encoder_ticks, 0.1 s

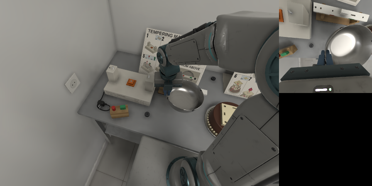R joints -22 6 12 128 -11 49 28, 364 165 210, 3 -12 -99, 22 -97 13, 4. Torso joints 580. Base. Camera -9 173 719, 53 18 -83, 33 -95 0
1802,2111,2183,3505,1927,2609,2362,4,580,0,0,2048

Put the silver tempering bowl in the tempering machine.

1786,2092,2206,3433,1933,2697,2295,0,580,0,0,2048
